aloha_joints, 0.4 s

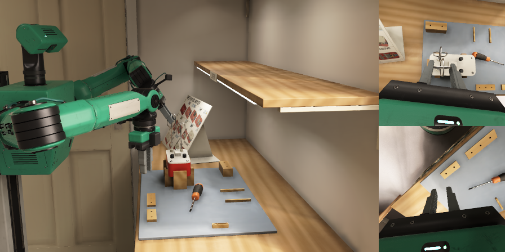R joints 112 62 -102 123 -77 91 -95, 468 -279 185, 0 1 -100, 42 91 1, 21. L joints 116 47 -98 130 -104 81 -98, 529 162 248, 56 -3 -83, -4 -100 1, 35. Torso joints 609. Base. Camera 594 -1499 577, 0 98 -21, 100 -1 -1
[2.017, 0.822, -1.712, 2.263, -1.815, 1.417, -1.709, 0.32, 1.955, 1.076, -1.772, 2.147, -1.343, 1.580, -1.658, 0.19, 0.609, 0.000, 0.000, 0.000]

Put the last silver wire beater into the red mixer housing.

[2.014, 0.832, -1.710, 2.278, -1.824, 1.413, -1.694, 0.23, 1.955, 1.076, -1.772, 2.147, -1.343, 1.579, -1.657, 0.19, 0.609, 0.000, 0.000, 0.000]
